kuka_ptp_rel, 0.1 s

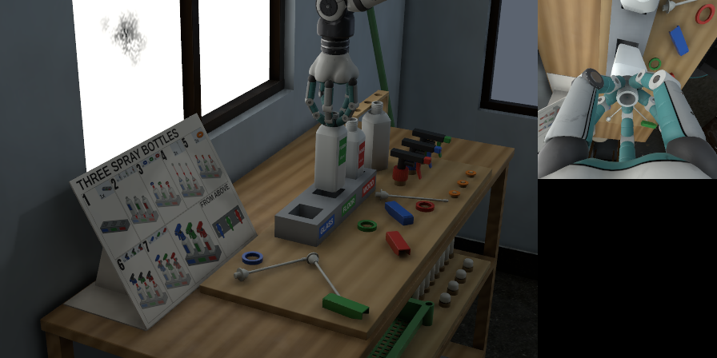R joints 2 35 82 0 63 -140, 673 -14 248, 0 1 -100, -74 67 1, 20, tips 0 -18 145, 17 -6 146, 11 15 145, -11 14 145, -17 -6 145. Torso joints 674. Base. Camera -51 1645 882, 43 -81 -40, -88 -47 1

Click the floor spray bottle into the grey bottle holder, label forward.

PTP_REL {A1 0.10, A2 0.29, A3 -0.36, A4 0.07, A5 0.21, A6 -0.72}
GRIP(5.6)
